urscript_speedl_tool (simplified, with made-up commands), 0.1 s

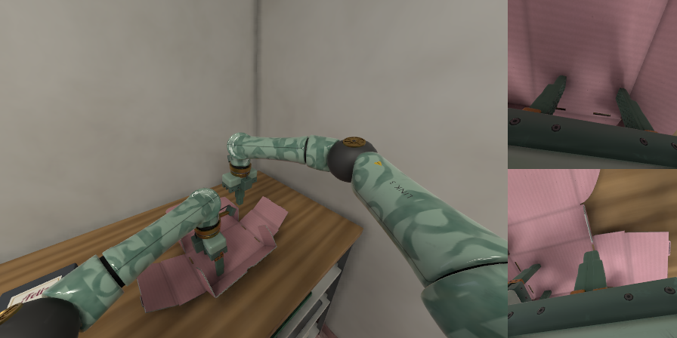R -51 372 496, -6 100 7, 76 0 65, 0. L -122 468 334, 0 100 0, 62 0 -79, 75. Base. Camera 483, 0 44 90, 100 0 0

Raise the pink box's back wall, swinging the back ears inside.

right: speedl(in_tool([0.186, -0.002, 0.042, -0.01, 0.17, -0.05]), a=5)
right: rq_move(255)
left: speedl(in_tool([0.000, 0.000, 0.000, 0.00, 0.00, 0.00]), a=5)
left: rq_move(81)
set_base([0.000, 0.000, 0.00])
